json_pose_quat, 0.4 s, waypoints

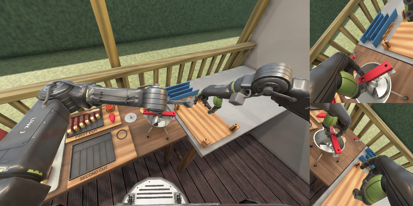R 399 -227 215, 0 0 -100, 82 57 0, 27, tips 15 22 124, 21 94 126, 6 33 110, -12 70 122, -28 72 109. L 422 -31 163, 4 0 -100, -100 8 -4, 7, tips 15 -31 124, 16 -61 125, 7 -45 62, -10 -43 56, -22 -41 51. Base. Camera 102 -3 559, 69 -1 -72, -2 -100 0
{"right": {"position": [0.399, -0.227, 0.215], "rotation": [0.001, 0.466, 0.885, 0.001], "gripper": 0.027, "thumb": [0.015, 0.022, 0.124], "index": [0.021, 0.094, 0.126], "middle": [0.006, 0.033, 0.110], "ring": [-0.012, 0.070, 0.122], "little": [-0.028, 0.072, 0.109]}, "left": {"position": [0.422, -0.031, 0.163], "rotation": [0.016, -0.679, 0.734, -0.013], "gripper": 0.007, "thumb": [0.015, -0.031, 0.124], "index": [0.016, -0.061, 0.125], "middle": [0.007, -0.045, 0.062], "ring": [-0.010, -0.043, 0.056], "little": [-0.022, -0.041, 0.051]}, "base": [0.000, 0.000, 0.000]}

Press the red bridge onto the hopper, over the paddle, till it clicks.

{"right": {"rotation": [0.003, 0.466, 0.885, -0.003], "gripper": 0.026, "index": [0.021, 0.095, 0.126], "little": [-0.027, 0.073, 0.109]}, "left": {"position": [0.422, -0.030, 0.154], "gripper": 0.000, "thumb": [0.018, -0.048, 0.119], "index": [0.018, -0.045, 0.119], "middle": [0.007, -0.045, 0.063], "little": [-0.021, -0.041, 0.051]}, "base": [0.001, 0.000, -0.001]}
